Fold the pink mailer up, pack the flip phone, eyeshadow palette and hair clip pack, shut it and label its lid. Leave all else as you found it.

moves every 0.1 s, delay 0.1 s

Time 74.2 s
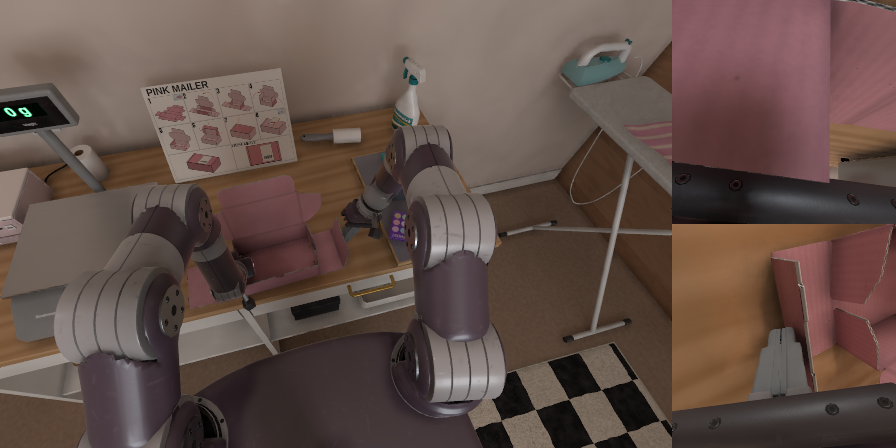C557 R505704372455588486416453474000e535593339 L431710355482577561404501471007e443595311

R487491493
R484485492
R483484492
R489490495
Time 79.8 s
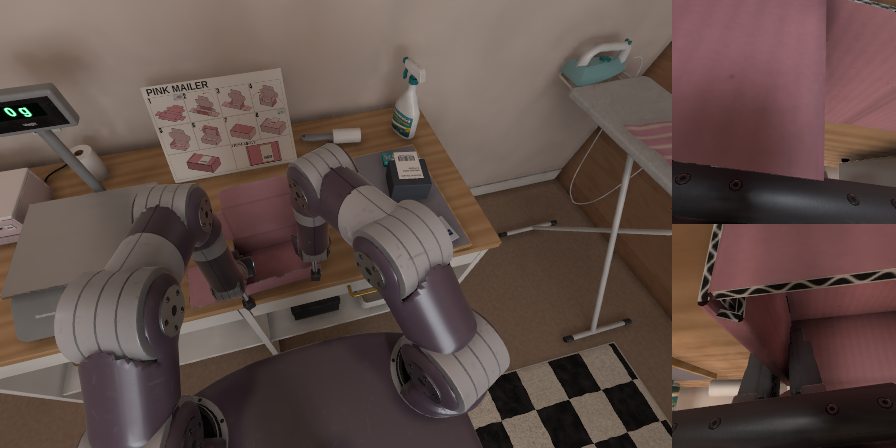C557 R481704375489579561405509471015e496590323 L432710355482577561404501471007e443595311

R502507498502500495500
R502512498
R502515498
R502517498500501497500
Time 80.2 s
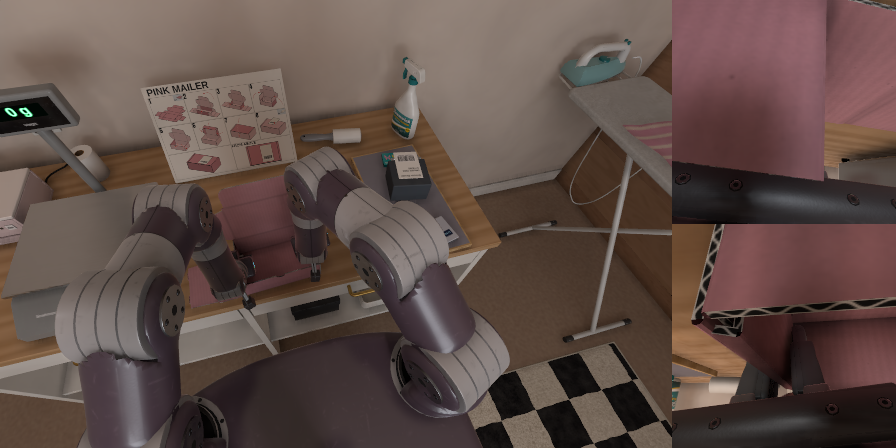C557 R480706376491578562405512471018e495592324 L431710355482577561404501471007e443595311

R502516498500501497500
R501514497500501499500
R501514497500501500500
R501513498500501501500
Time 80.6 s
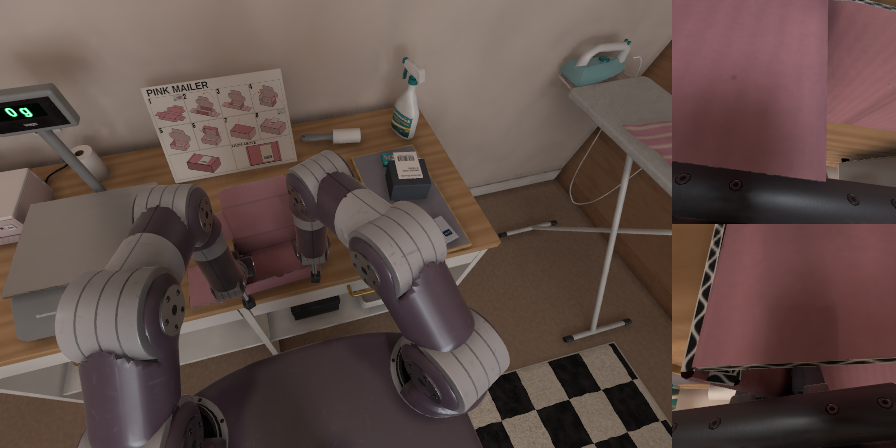C557 R480708376490579561405510471017e495595325 L431710355482577561404501471007e443595312

R501512498501500501500
hold
hold
R500512498502499500514
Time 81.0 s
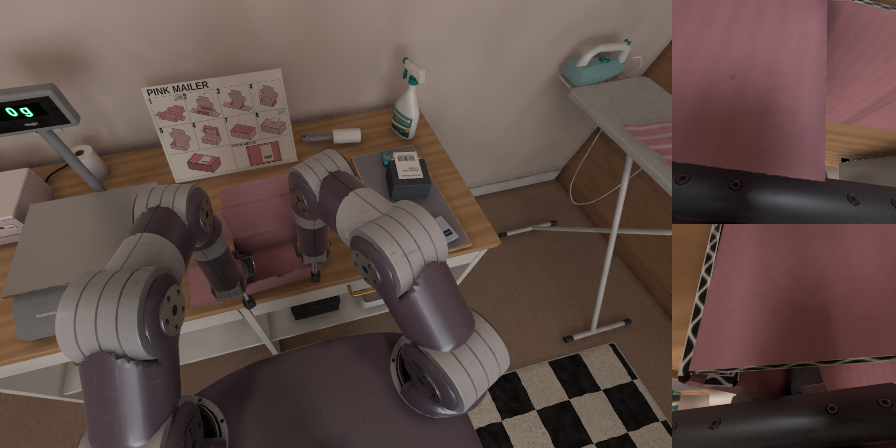C557 R481709376489580559404508472016e496595325 L431710356482577561404501471007e443595312

R500513499
hold
hold
hold
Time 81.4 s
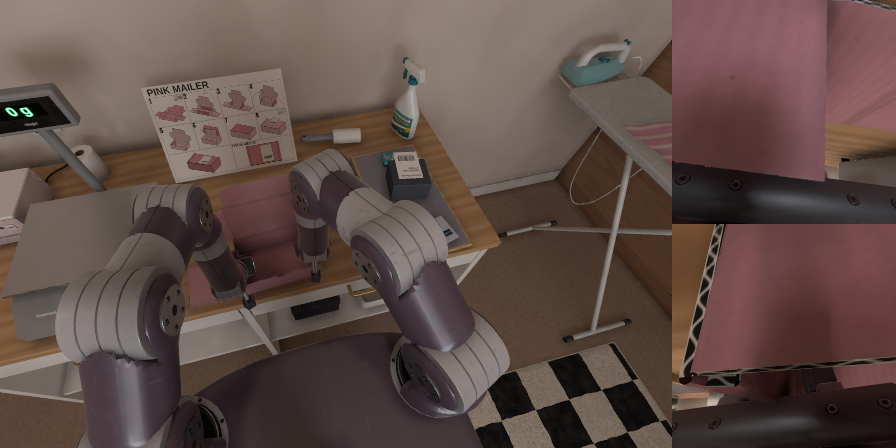C557 R480709376489581558405507471030e496595326 L431710356482577561404501471007e443595312

hold
hold
R501511500505500500482 L500503498501500500523
hold
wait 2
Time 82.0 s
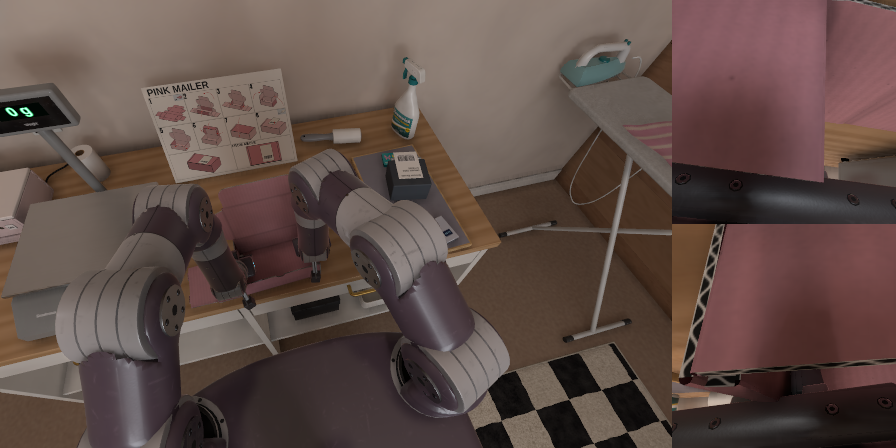C557 R481709376489581558404508471016e496595326 L431710356482577561404501471007e443595312

hold
hold
hold
hold
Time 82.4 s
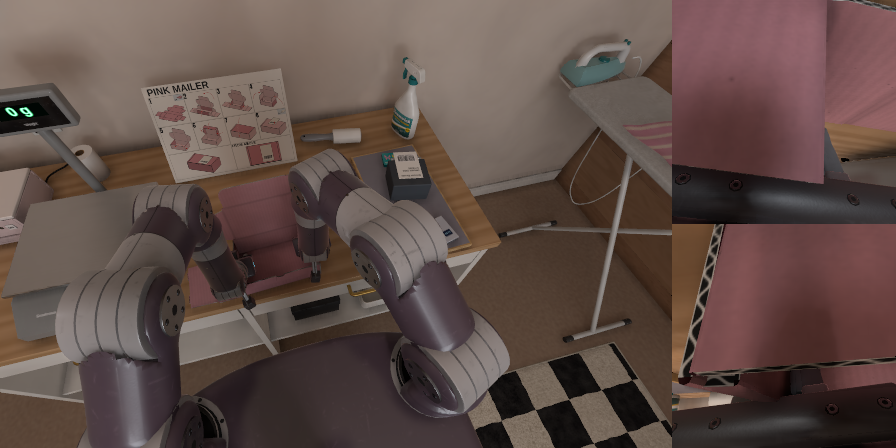C557 R481709376489581558404508472016e496595326 L431710356482577561404501471030e443595312

R500507499 L499496499498501498500
R500501499504500502500 L497484499495503496500
R500498499 L495476498493503495500
L497477494492502495500
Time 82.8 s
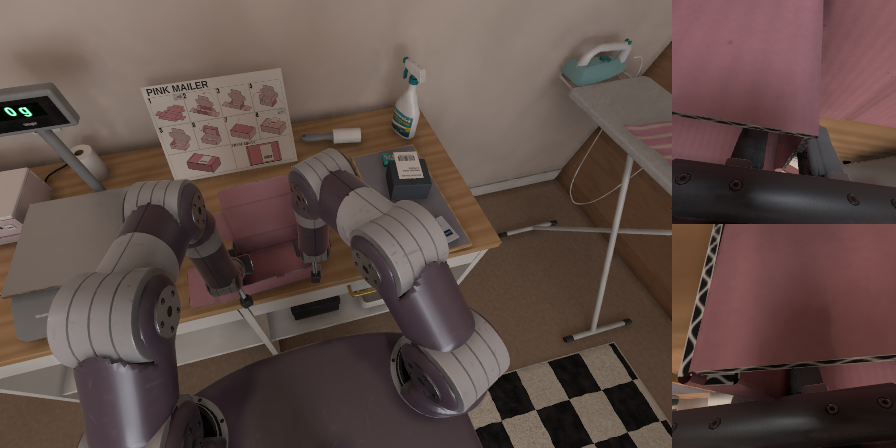C557 R481709375488581558404506472016e497594324 L431706355486580559404503473030e441590310

L500481492492501496500
L501482493491501496500
L498483492488500496500
L493483488485499497500
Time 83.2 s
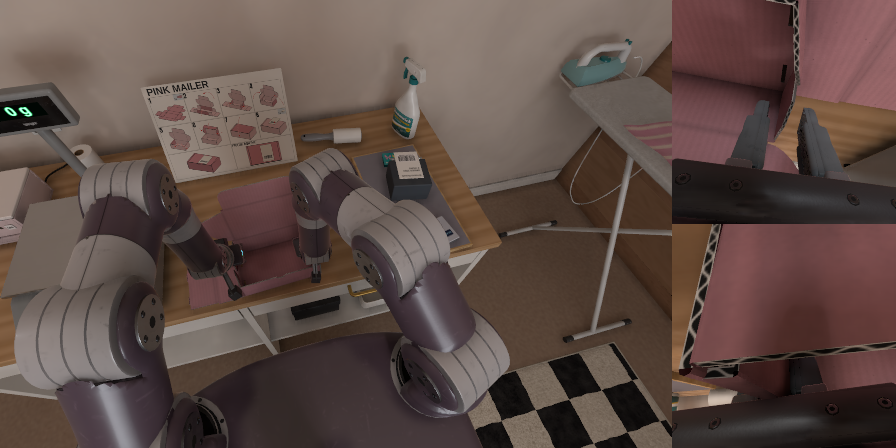C557 R481708375487579559404506472016e497594324 L430697353493587548403506475030e438578306

L493487486485499498500
L494496488489499498500
L494501491492500498500
L494504489493500499500
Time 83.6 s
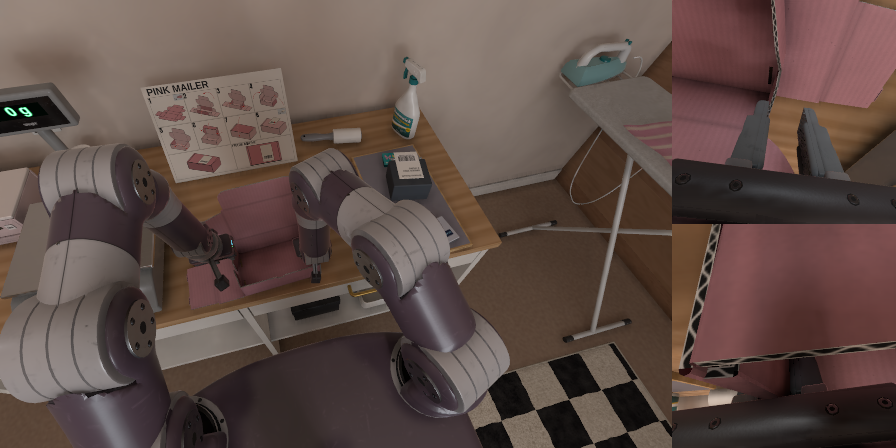C557 R481708375487579559404506472016e497594324 L427692348496595530404504473030e435570303

L493506486494499500500
L488503492494499502500
R503501500 L484504491493500500500
R506502501 L477512482488500498500
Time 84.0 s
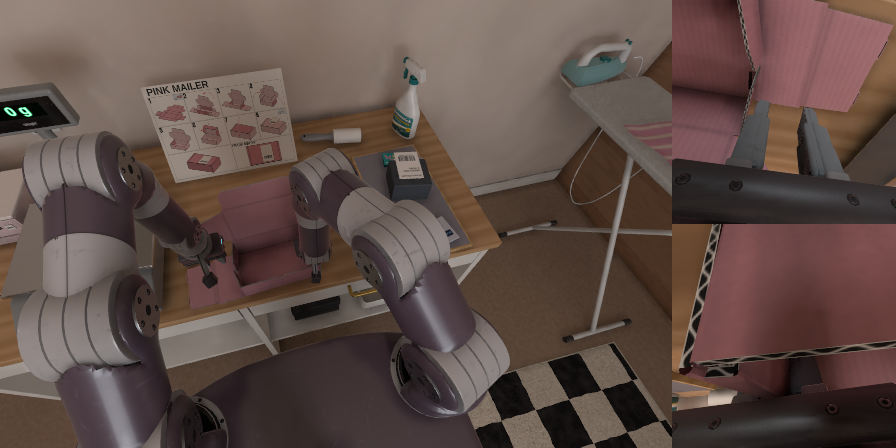C557 R481708375487580559404506472016e497594324 L421691346495598520404501472030e431568306

R510502502 L466518481487500496500
R514502503 L458524482490500497500
R515502504502499500500 L465530485494500498500
R514502503 L480531491
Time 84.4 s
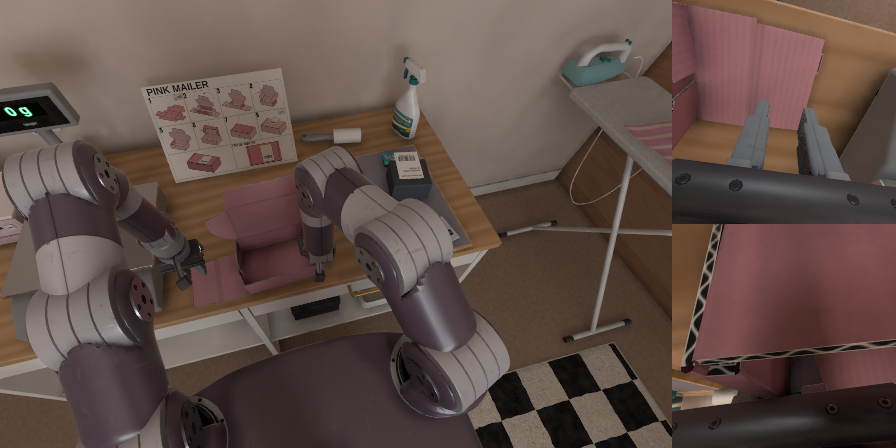C557 R484708376488580559404506472015e500594325 L407699338500600503404501472030e419576308

R511502502 L492525496500500501500
L498513499500500501500
hold
hold
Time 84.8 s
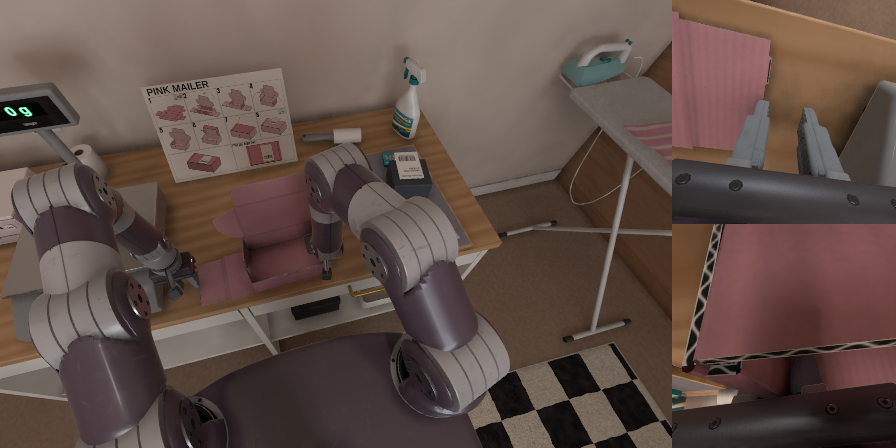C557 R488708377487580559404506472015e503593327 L401710336501600500404501472030e413585309

hold
hold
L502505500500500500470
L502509500
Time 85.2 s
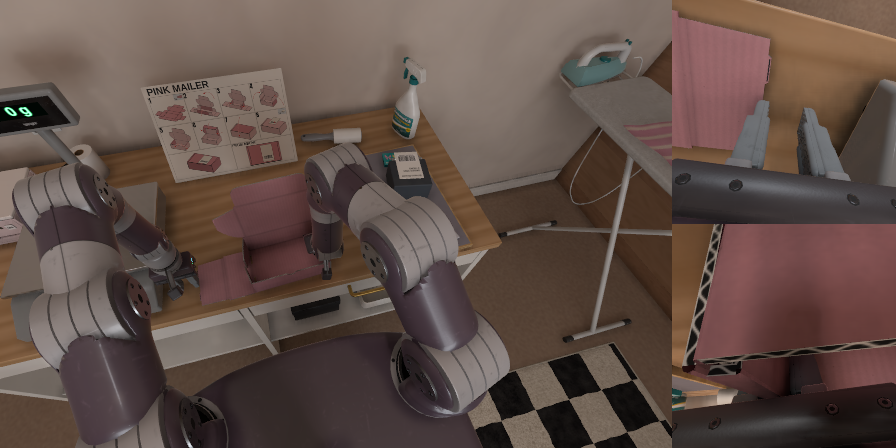C557 R488708377487580559404506472015e503593327 L401709336500600500404500472030e413585309

L502511499
L503510499501499500500
L510506501
L515504502
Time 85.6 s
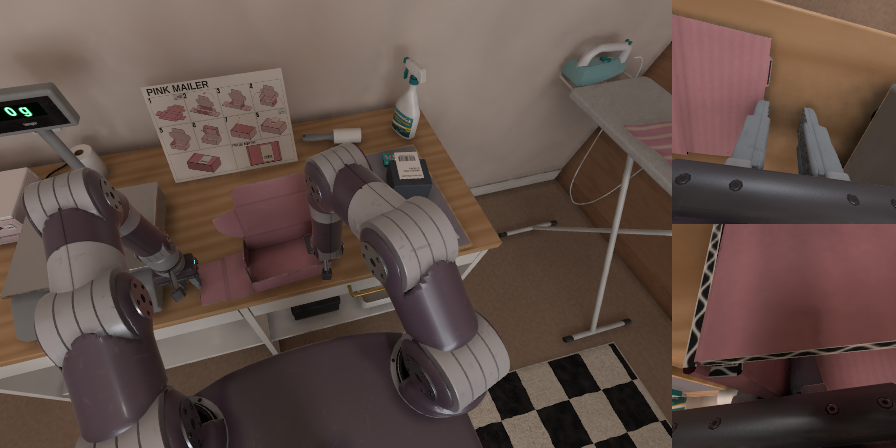C557 R488708377487580559404506472016e503594327 L401713337500600500404500471029e413589310

L511504501
L504502499
R501501499 L503497498501500498500
L504492498501500496500
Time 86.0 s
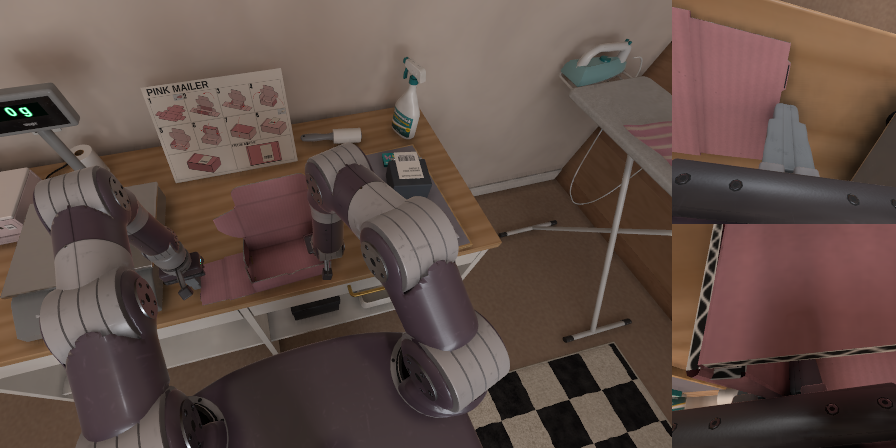C557 R488708377487580559404506471015e503594327 L404713338500600500404500471000e416589312

L504486499502500492500
L506483499504500488500
L510483500505500486500
L513483502505500486500
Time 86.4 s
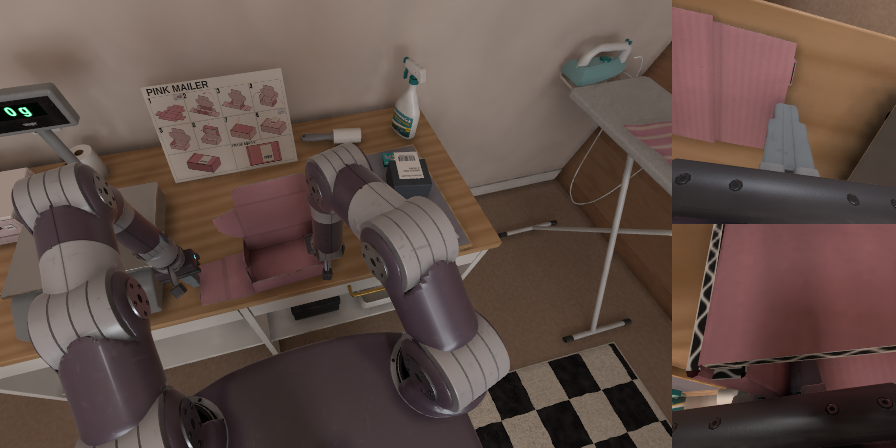C557 R488708377487579559404506471015e503594327 L406708338511599503405512471000e413584308

L516484503505500487500
L519488503504501488500
L523496505504501489500
L524505505504500489500
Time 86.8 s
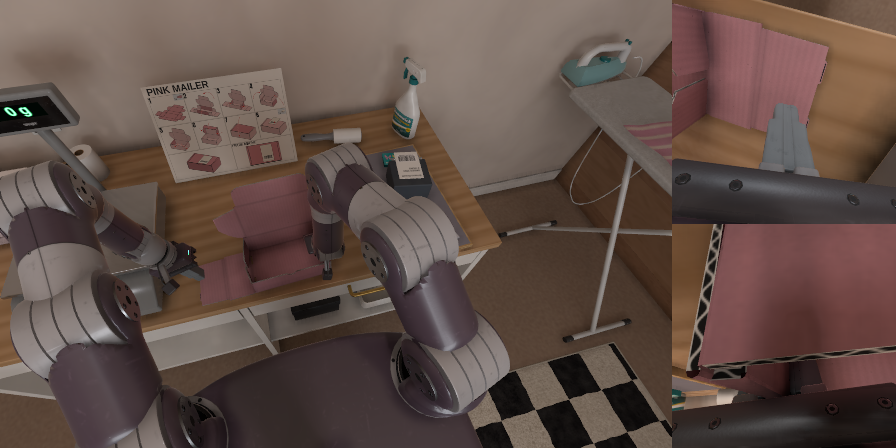C557 R488708377487579559404506471015e503594327 L412701340530595509409531472000e410581305

L518515503504500489500
L512521501504500489500
L511510500503500492500
L513494500502500496500
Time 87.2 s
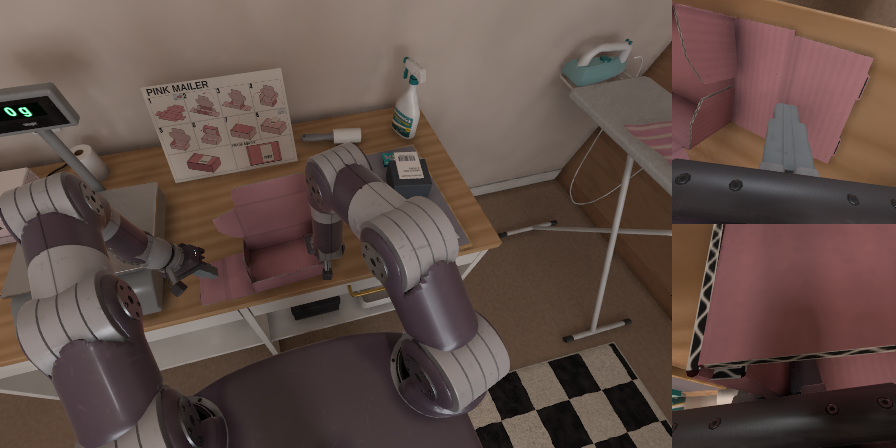C557 R488708377487580559404506471015e503593327 L419706342545588514415547475000e408589307

L516485502
L518486502
L512492501
L505498499
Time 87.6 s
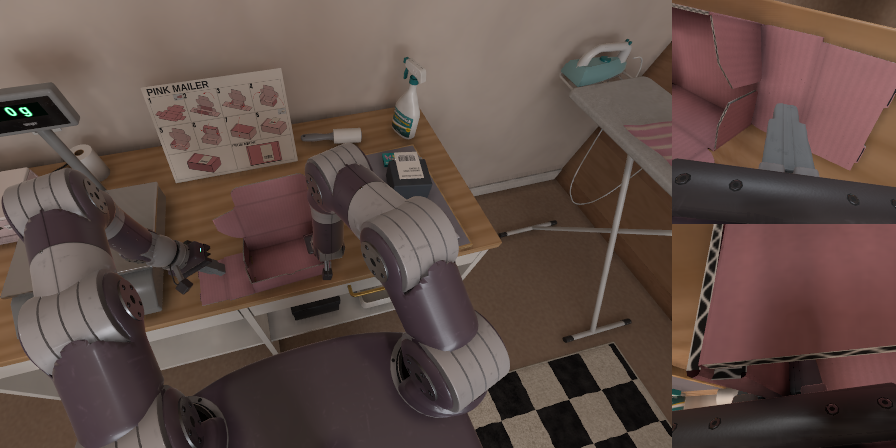C557 R488708377487579559404506471015e503594327 L425701344548587515417550475000e411585308

hold
hold
R502502499 L494501496499500504500
R502503499 L486502492497500509500
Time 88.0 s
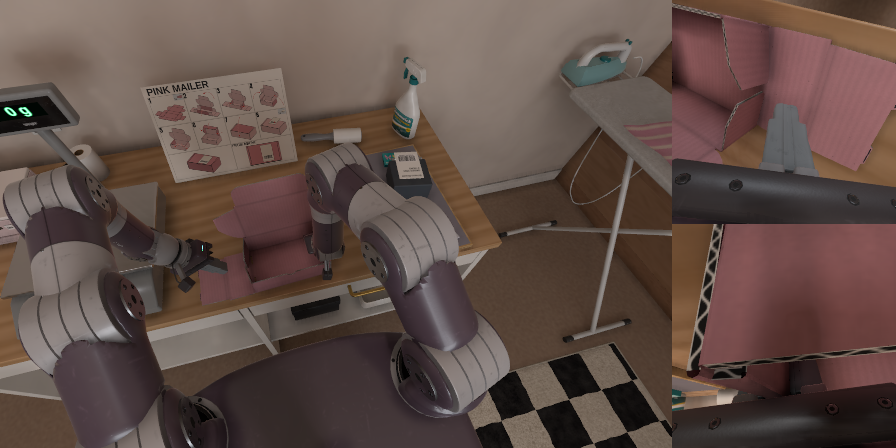C557 R488708377487579559404506471015e503594327 L426701344548587515417550475000e412585307

L478504489496499513500
L472506488495500516500
L471508488494500518500
L472512489494500518500
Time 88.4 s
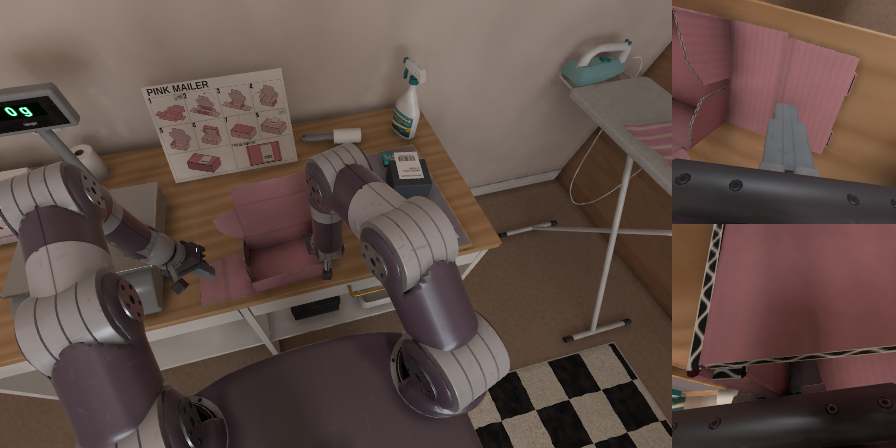C557 R488708377487580559404506471015e503594327 L416702341531595509409532473000e412582307

L474517490495500518500
L476519491496500517500
L486519494497500512500
L495517497
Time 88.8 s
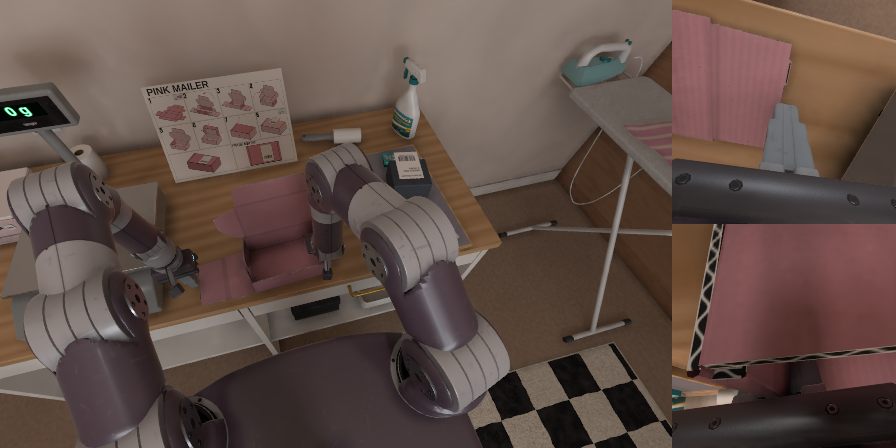C557 R488708377487579559404506471015e503594327 L403709337505600501404505471000e413585309

L499513498500500502500
L501509498
L502505498
hold
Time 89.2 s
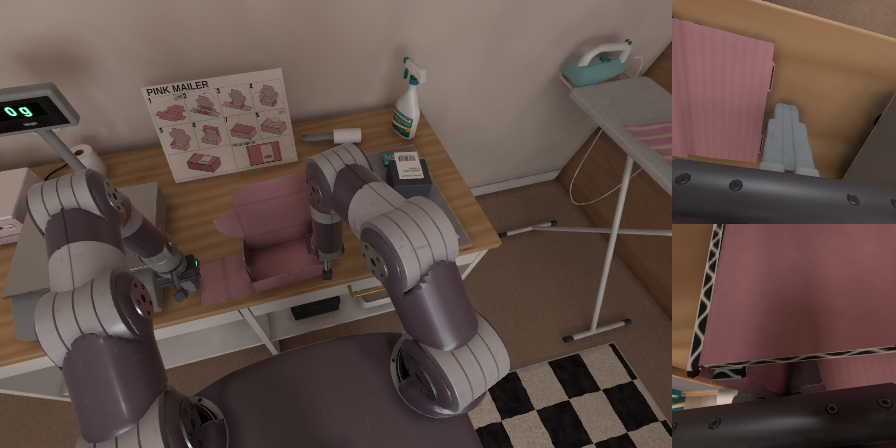C557 R488708377487579559404506471015e503594327 L402714337500600500404500471000e414589311

hold
L504503498
L506502499
L510502500
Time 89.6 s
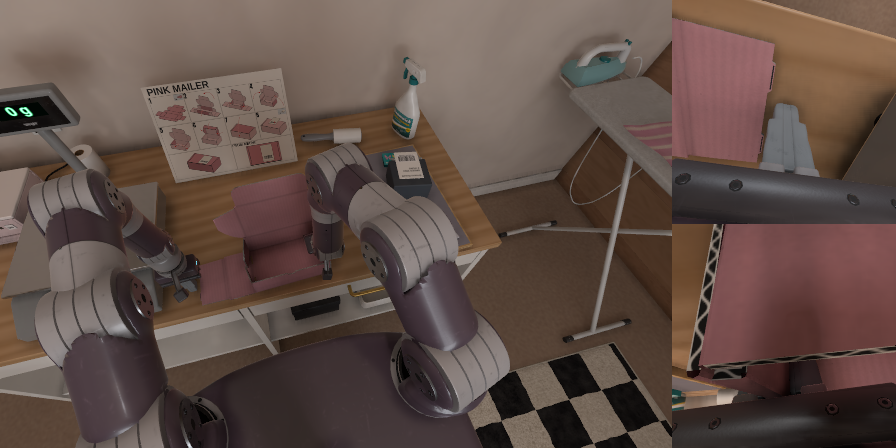C557 R488708377487579559404506471015e503594327 L402714337500600500404500471000e414589311

L513502501
L510501501
R501503499 L506500501
L506495500501500498500
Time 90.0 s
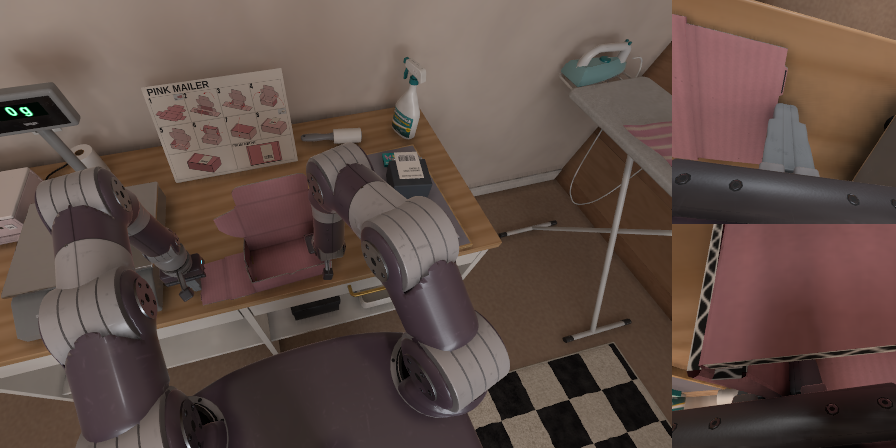C557 R488708377486580559404505471015e504594328 L405714337500600500404500471000e416589312

L506490500502500495500
L507486500503500491500
L509483500504500487500
L513482501504500485500
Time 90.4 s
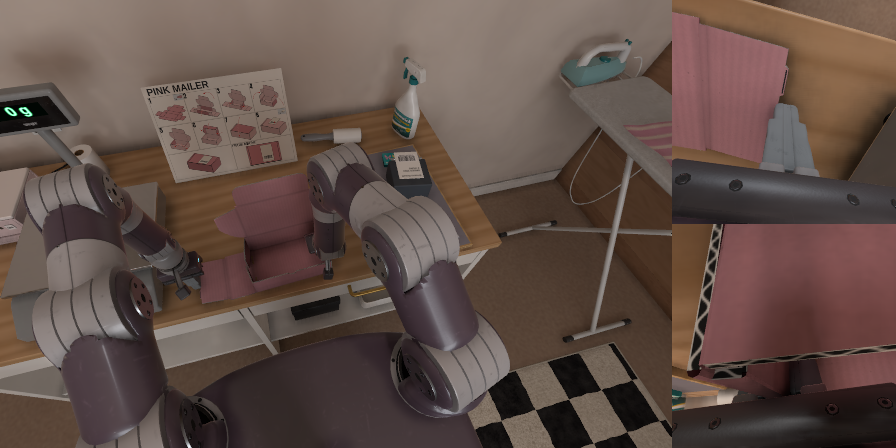C557 R488708377486580559404505471015e503594328 L405710338505600501404506471000e414586310

L516483502505500485500
L519486503505500486500
L522489504504500487500
L525497505504500488500
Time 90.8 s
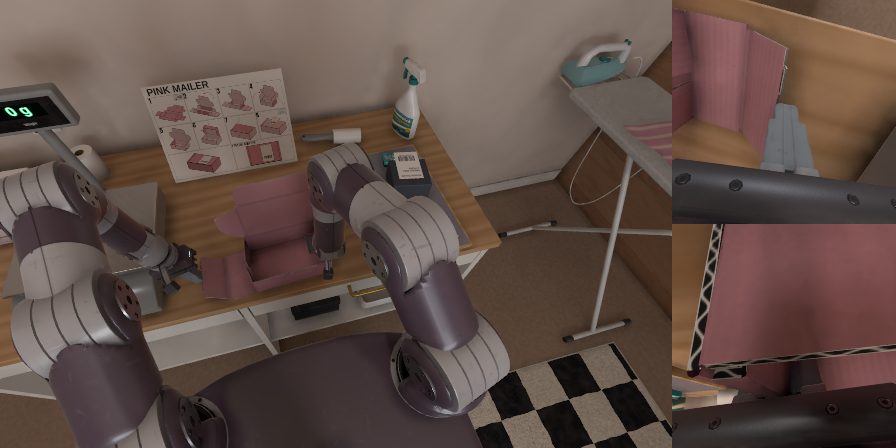C557 R488708378486580559404505471015e503594328 L410702339525597508408526472000e411581306

L526507506504500488500
L519517504504500488500
L512521501504500488500
L511509501503500492500
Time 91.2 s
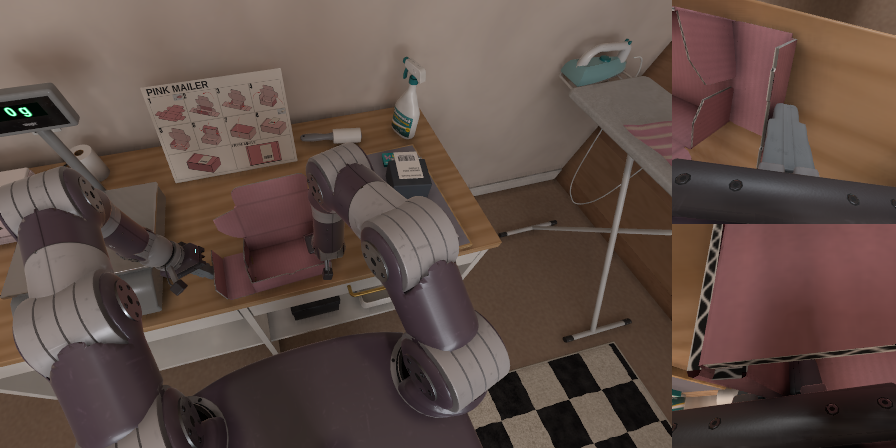C557 R488708377486579559404505471015e503594327 L419704342541590512414543473000e409586307

L514493502502500496500
L517485503
L518485503
L513492501
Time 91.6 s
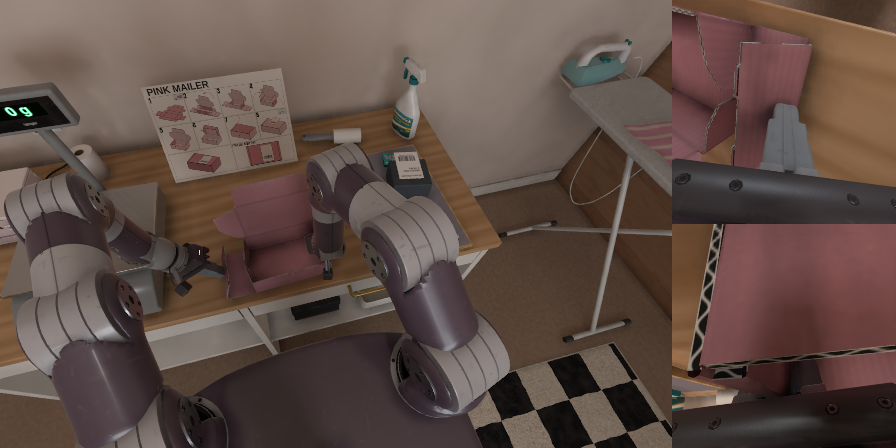C557 R488708377486579559405505471015e503594327 L424703343548587514417550475000e410587308

L506498499
hold
hold
L502501498501500499540
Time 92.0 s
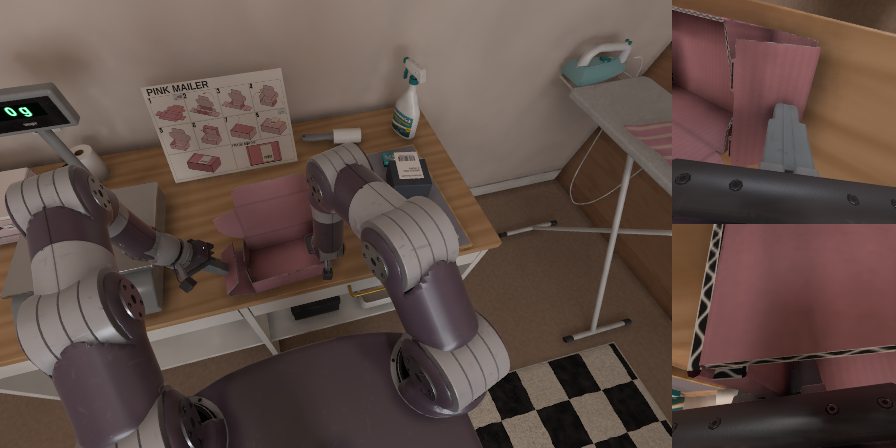C557 R488708377486579559405505471015e503594327 L427701344548587514417550475000e412585308

L502501498501500499540
L502501498500500500540
L502501498500500500540
L502501498501500500540
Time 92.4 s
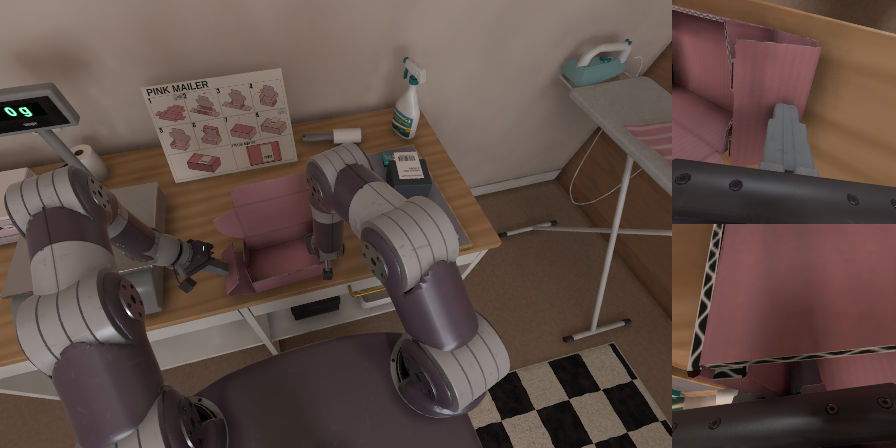C557 R488708377486579559405505471015e503594327 L427701344548587514417550475000e412585308

L501501498501500500530
hold
hold
L503501499501500499500
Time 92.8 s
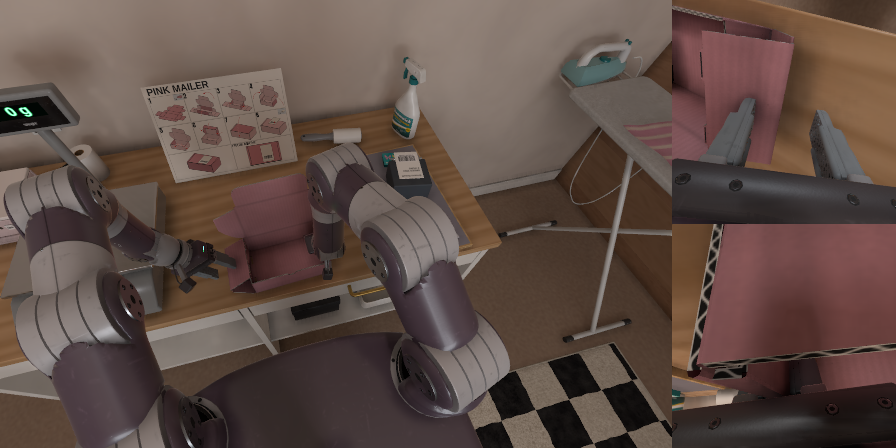C557 R488708377486579559405505471015e503594327 L427701344548586515417550475054e412585308

L506499500503500493500
L511498501505499486500
L516501503505499486500
L521503504504500489500
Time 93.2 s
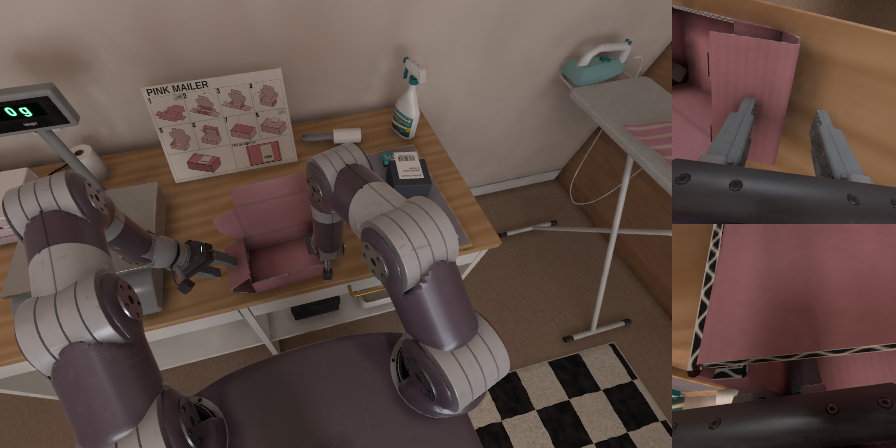C557 R488708377486579559405505471015e503594327 L429700345557580518423560476054e410588307

L524497505502500494500
L525489505500500499500
L524489505499500503500
L523494505498500506500
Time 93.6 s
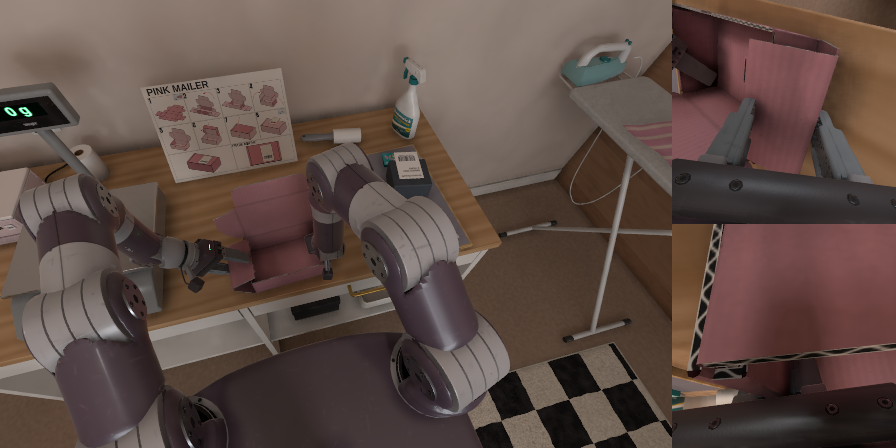C557 R488708377486579559405505471015e503594327 L438698347564574520429567478054e413589309

L518501504497500511500
L511506501496500515500
L507510499495500516500
L505512498495500516500
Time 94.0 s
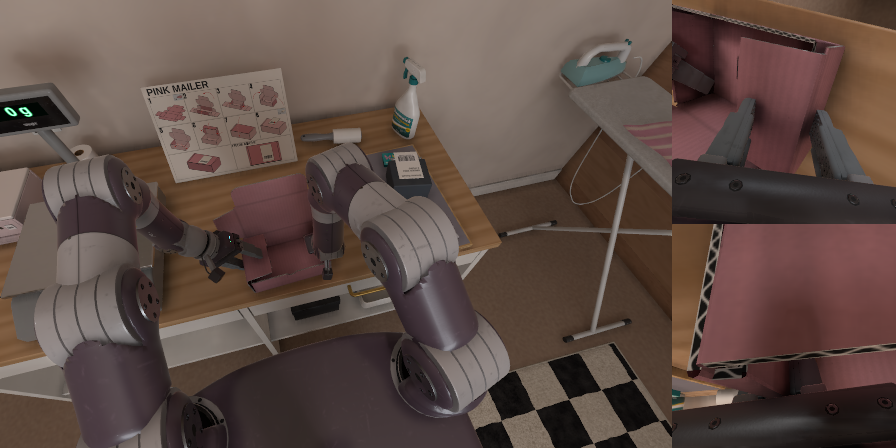C557 R488708377486579559405505471015e503594327 L445697349551585515419553475054e424582312

L503513498495500517500
L503513497495500517500
L503513497495500517500
L501514498496499517500
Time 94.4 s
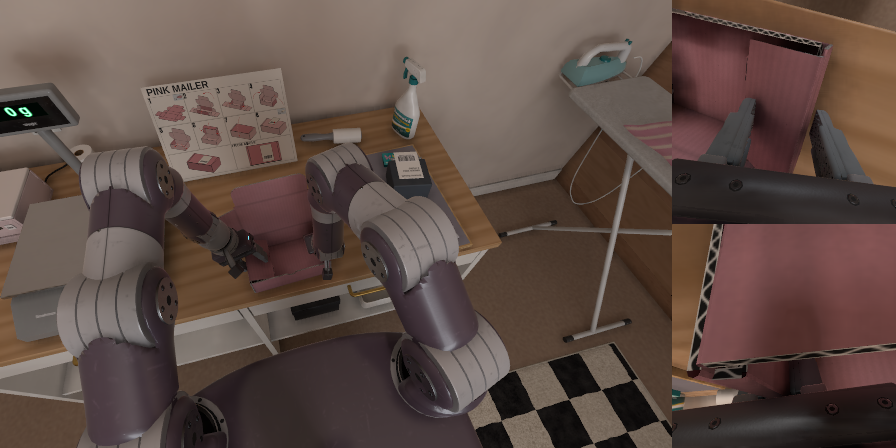C557 R488708377486579559405505471015e503594327 L445702349528596508408529472054e435581314

L497513500498499517500
L493510501502499515500
L491506503509499509500
L490503505515500504500
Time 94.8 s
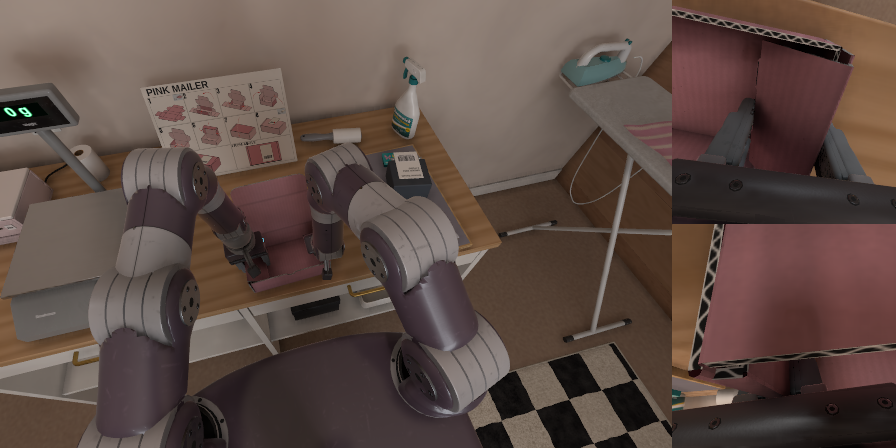C557 R487708377487579559404506471015e502594327 L444707350503600506404504471055e445584317

L492501503514500502500
L495500501511500501500
L493499502510500501500
L491499503511499501500
